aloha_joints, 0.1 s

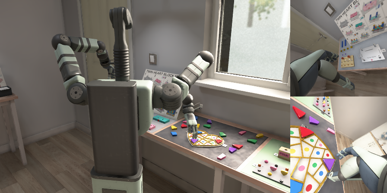R joints 128 34 20 122 61 -34 140, 281 -332 56, 2 -4 -100, -98 -22 -1, 54, tips 12 6 104, 20 73 105, 6 73 105, -8 34 55. L joints 155 31 39 108 50 -13 -20, 524 202 307, 0 0 -100, -100 0 0, 81, tips 13 10 103, 18 -89 104, 3 -89 105, -11 -90 102. Torso joints 691. Base. Camera -914 -262 661, 94 16 -31, 16 -99 -2
[2.711, 0.547, 0.686, 1.887, 0.875, -0.223, -0.341, 1.00, 0.013, 0.010, 0.103, 0.018, -0.089, 0.104, 0.003, -0.089, 0.105, -0.011, -0.090, 0.102, 2.236, 0.593, 0.345, 2.133, 1.060, -0.602, 2.451, 0.68, 0.012, 0.006, 0.104, 0.020, 0.073, 0.105, 0.006, 0.073, 0.105, -0.008, 0.034, 0.055, 0.691, 0.000, 0.000, 0.000]

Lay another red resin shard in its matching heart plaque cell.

[2.710, 0.546, 0.686, 1.885, 0.875, -0.224, -0.341, 1.00, 0.013, 0.010, 0.103, 0.018, -0.089, 0.104, 0.003, -0.089, 0.105, -0.011, -0.090, 0.102, 2.210, 0.439, 0.369, 2.109, 1.068, -0.553, 2.264, 0.78, 0.012, 0.002, 0.104, 0.020, 0.077, 0.105, 0.006, 0.076, 0.105, -0.008, 0.034, 0.055, 0.691, 0.000, 0.000, 0.000]
